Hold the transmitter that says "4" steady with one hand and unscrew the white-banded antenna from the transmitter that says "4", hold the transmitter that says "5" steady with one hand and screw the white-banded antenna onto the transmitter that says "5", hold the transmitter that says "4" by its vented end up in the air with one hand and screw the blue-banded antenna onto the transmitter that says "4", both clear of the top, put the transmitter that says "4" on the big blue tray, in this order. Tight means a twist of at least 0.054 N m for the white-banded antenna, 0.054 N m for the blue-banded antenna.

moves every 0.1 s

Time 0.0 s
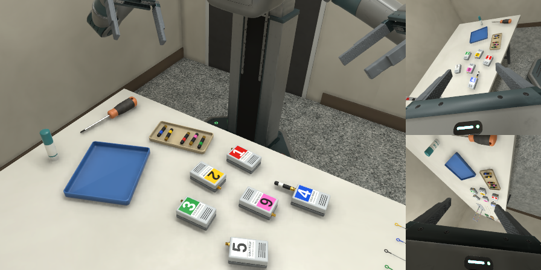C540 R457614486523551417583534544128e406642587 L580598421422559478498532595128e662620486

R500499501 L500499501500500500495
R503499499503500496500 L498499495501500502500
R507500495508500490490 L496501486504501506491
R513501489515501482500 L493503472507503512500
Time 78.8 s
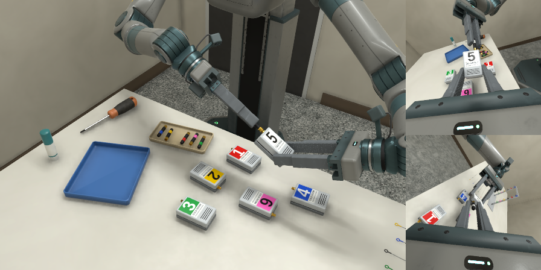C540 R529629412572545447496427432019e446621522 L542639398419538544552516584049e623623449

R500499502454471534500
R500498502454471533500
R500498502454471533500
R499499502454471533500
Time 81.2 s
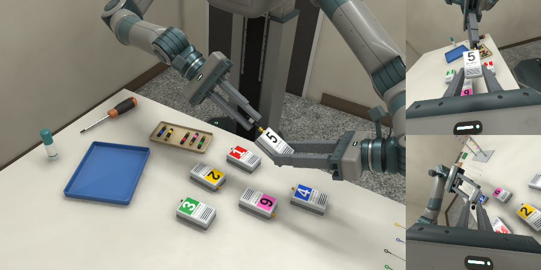C540 R529629412572546447440579486019e439611521 L542639398419538544552516584049e623623449

hold
hold
R500499501500500500493
hold
hold
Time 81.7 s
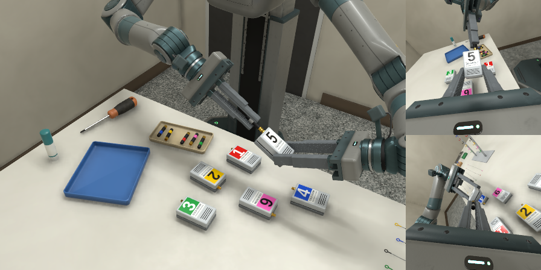C540 R529629412571546447440578486012e439611521 L542639398419538544552516584049e623623449

R500498502500500500496
hold
R500498502500500500497
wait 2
R500499502501501499500
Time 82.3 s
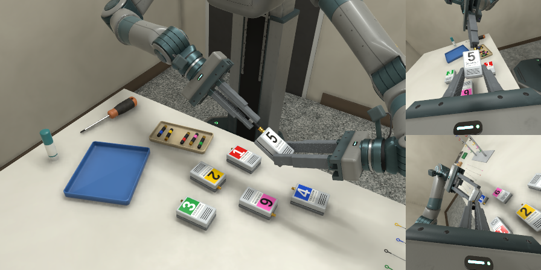C540 R529629412571546447440578487009e439611521 L542639398419538544552516584049e623623449

R500499502507505494500
R500499502516511487500
R500498502528518479500
R500498502537523473500e506505499
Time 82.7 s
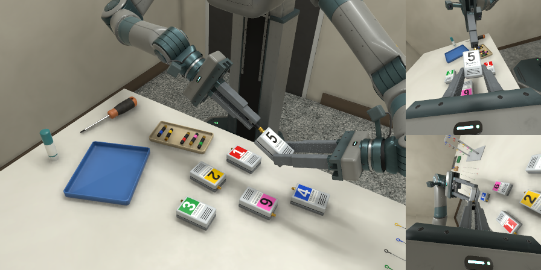C540 R529629412571546447455588515009e439611521 L542639398419538544553516584049e623623449

R500498502542527469500
R500499502544528467500
R500499502545529466500
R500499502545528466500
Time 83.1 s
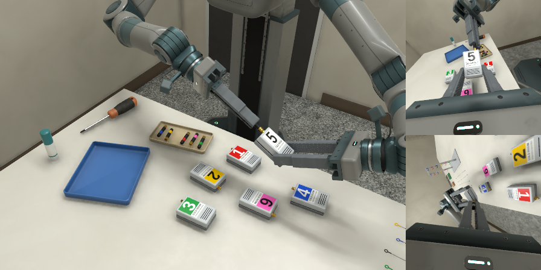C540 R529629412572545447504573568009e440613521 L542639398419538544553516584049e623623449

R500498502545528467500
R500498502545528467500
R500498502545529467500
R500499502545529467500
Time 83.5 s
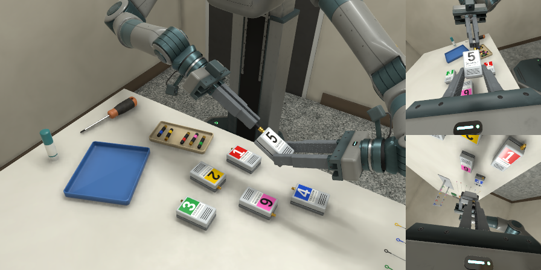C540 R529629412572545447547524585009e440614521 L542639398419538544552516584049e623623449

R500499502545528467500
R500499502544528467500
R500499502544528467500
R500498502545528467500
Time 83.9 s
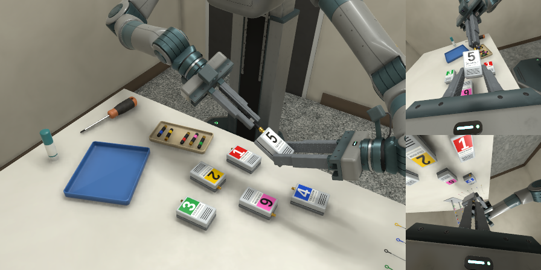C540 R529629412572545447570457558009e441615522 L542639398419538544553516584049e623623449

R500498502545528467500e508507499
R500499502545529467500
R501499502545529467500
R500498502545528467500
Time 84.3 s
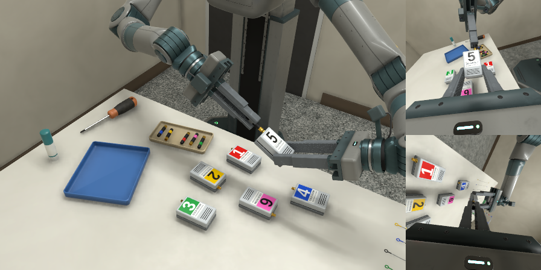C540 R529629412571545446552415497009e443618522 L542639398419538544553516583049e623623449

R500498502545528467500
R500499502544528467500
R500499502542527469500
R500499502539524471500
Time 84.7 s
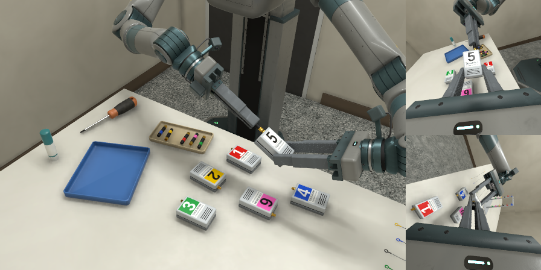C540 R529629412571546447499425434009e445620522 L542639398419538544553516584049e623623449

R500498502534521475500
R500498502529518478500
R500498502525516481500
R500498502523515483500
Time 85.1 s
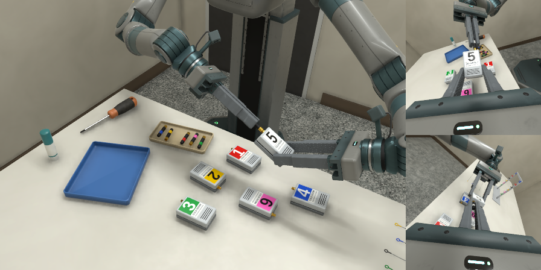C540 R529629412571546447465457417009e447622522 L542639398419538544553516584049e623623449

R500498502521514484500
R500498502520513485500
R500499502519512485500
R500498502518511487500
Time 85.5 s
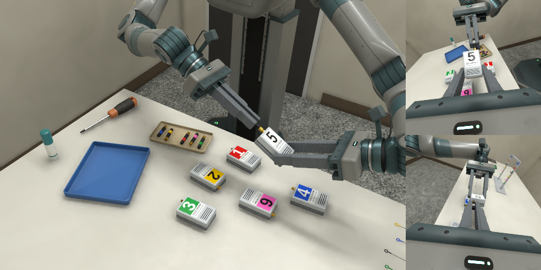C540 R529629412571546447448483416009e448623523 L542638398419538544553516584049e623623449

R500499502512507491500
hold
hold
R500498502500500499497
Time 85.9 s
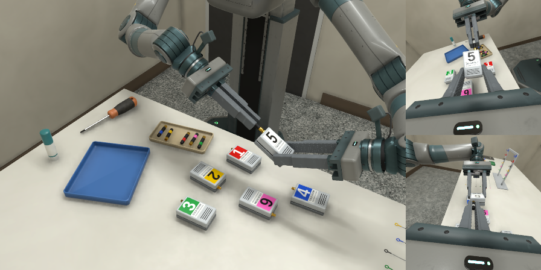C540 R529629412571546447442496419009e449624523 L542639398419538544553516584049e623623449

hold
R500498502500500500500
hold
hold
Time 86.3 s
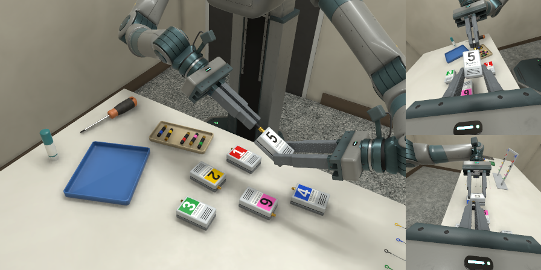C540 R529629412571546447442497419009e449624523 L542639398419538544553516584049e623623449

hold
R500499502493496505510
R500499502485491511500
R500498502474484519500
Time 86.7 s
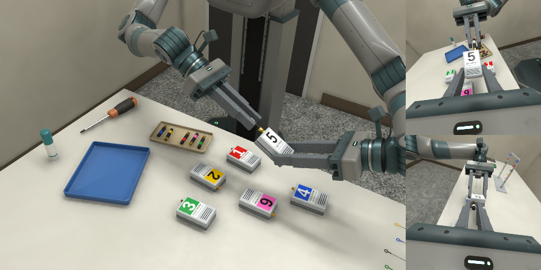C540 R529629412571546447448483416019e448623523 L542639398419538544552516584049e623623449

R499498502466479524500
R499499502462475528500
R500499501460475529500
R500499501460474530500
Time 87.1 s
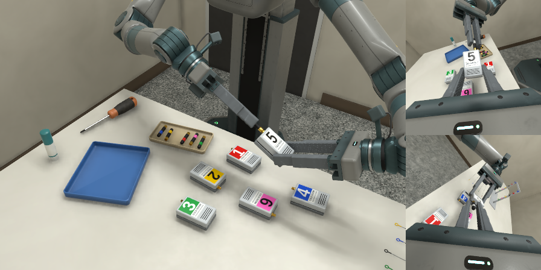C540 R529629412571545447488433427019e446621522 L542639398419538544552516584049e623623449

R500499502460475530500
R500498502459475530500
R500498502461475528500
R500498502467478524500
